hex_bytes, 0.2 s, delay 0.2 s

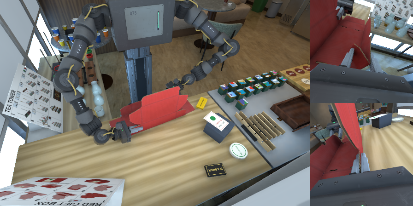R -76 740 482, 87 24 43, 44 0 -90, 3. L 45 734 699, -81 43 -39, -44 0 90, 43. Base. Camera 787, 0 74 67, 100 -1 0

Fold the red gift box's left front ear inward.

800800800800800800FFF7F68167FE7EF7FA7FAE9E800800800
